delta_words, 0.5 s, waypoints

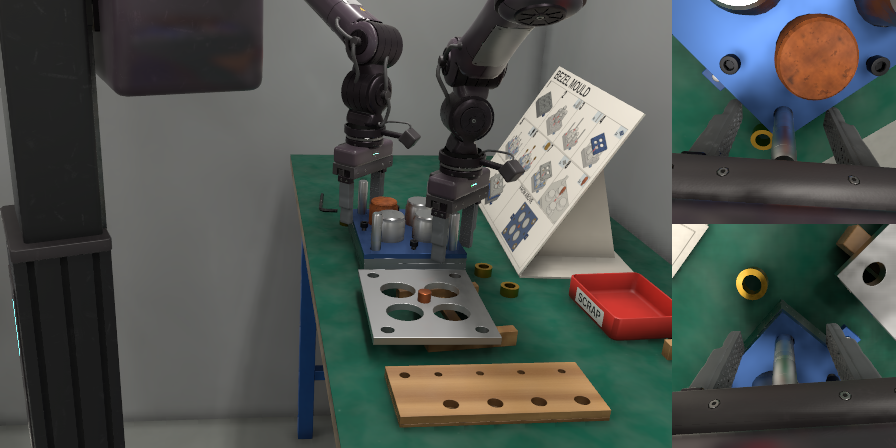R 199 445 1080, -1 100 0, -63 -1 -78, 74. L 60 445 1228, 1 100 0, -62 0 -78, 73. Base. Camera 488, 1 36 93, 100 -4 0

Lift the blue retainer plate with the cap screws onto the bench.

R left 11 up 6 away 12 tipaway 1 ccw 1 tipleft 2 close 5 L right 12 up 6 near 12 tipnear 1 tipright 1 close 4 B500500500
